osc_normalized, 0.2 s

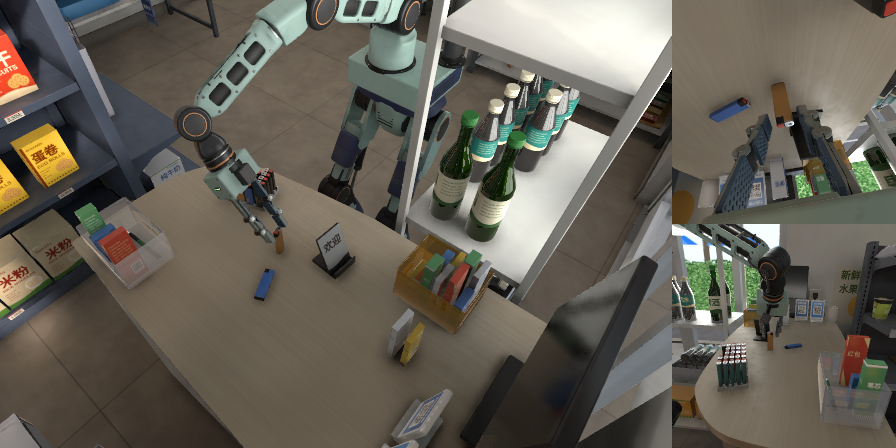R 658 129 83, -12 54 -83, -98 -20 1, 40. Base. Camera 1054 640 866, -49 -40 -77, -64 77 0

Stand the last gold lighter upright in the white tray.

[-0.013, 0.030, 0.034, -0.552, -0.119, 0.012, 0.43, 0.000, 0.000, 0.000]
